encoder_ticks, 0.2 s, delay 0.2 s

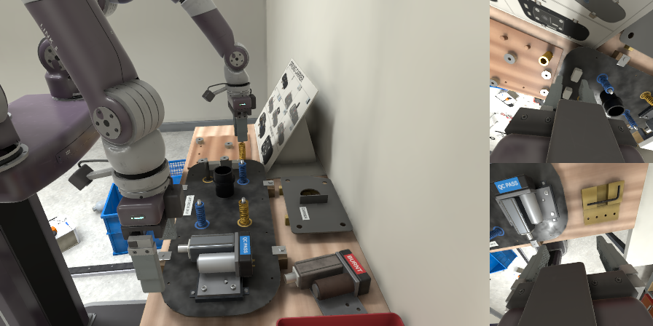R joints 24 23 18 112 -1 26 -24, 376 -333 147, 0 -1 -100, 1 -100 1, 94. L joints 2 39 21 87 1 34 9, 495 199 100, 0 -1 -100, 21 -98 1, 34. Torso joints 763. Base. Camera 511 -698 497, -1 88 -48, 100 -2 -5
2326,2310,2252,3328,2040,2347,1771,94,2067,2487,2285,3035,2062,2432,2156,34,763,0,0,2048

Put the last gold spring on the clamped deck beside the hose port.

2326,2310,2252,3327,2040,2347,1771,94,2164,2513,2289,3013,2052,2421,1936,34,763,0,0,2048
